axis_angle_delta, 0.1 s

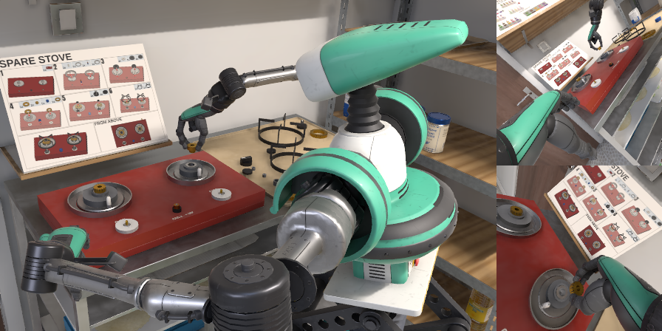R 566 -152 150, 3 -2 -100, 100 4 3, 22, tips 15 28 124, 24 64 125, 7 66 125, -10 43 56, -22 42 51. L 478 382 120, 23 -32 -92, -52 76 -39, 90, tips 15 6 125, 21 -99 126, 4 -99 125, -12 -100 122, -28 -99 104. Base. Camera -115 938 729, 38 -81 -44, -89 -44 5

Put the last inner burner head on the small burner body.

right position: -0.2 1.1 -1.7; rotation: 0.13 0.14 0.98 0.5; gripper: 0.7; thumb: 0.1 1.7 -0.5; index: -0.1 -0.8 -0.3; middle: 0.0 -0.7 -0.3; ring: 0.0 0.0 0.0; little: 0.1 -0.1 0.1
left position: 0.0 0.0 0.0; thumb: 0.0 0.0 0.0; index: 0.0 0.0 0.0; middle: 0.0 0.0 0.0; ring: 0.0 0.0 0.0; little: 0.0 -0.1 0.0
